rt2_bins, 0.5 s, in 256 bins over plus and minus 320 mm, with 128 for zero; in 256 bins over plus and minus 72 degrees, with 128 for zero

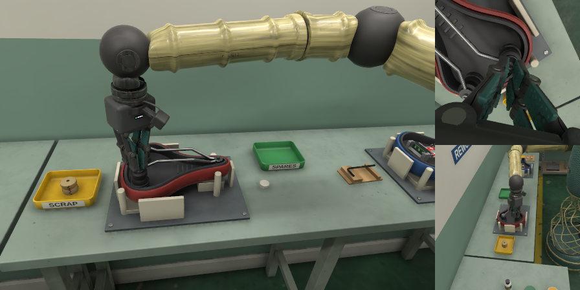R 621 383 123, 5 4 -100, -45 89 2, 9. Camera 87 383 511, 78 -27 -56, -30 -95 5

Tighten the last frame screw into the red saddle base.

0 128 123 128 126 129 30 255
